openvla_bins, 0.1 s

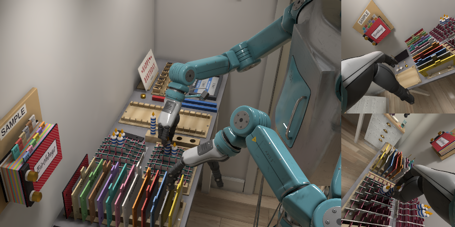R -9 89 1412, -5 84 54, -49 45 -74, 5, tips 15 34 124, 15 63 125, 7 45 63. L 62 169 1067, -3 82 57, 100 2 2, 96, tips 15 12 123, 21 -106 124, 4 -106 125. Base. Camera 1016, 3 -82 -57

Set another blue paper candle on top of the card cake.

128 131 130 128 128 128 0 128 128 128 128 128 128 128 128 128 128 128 128 128 128 128 255 128 128 128 128 128 128 128 128 128 128 128 128
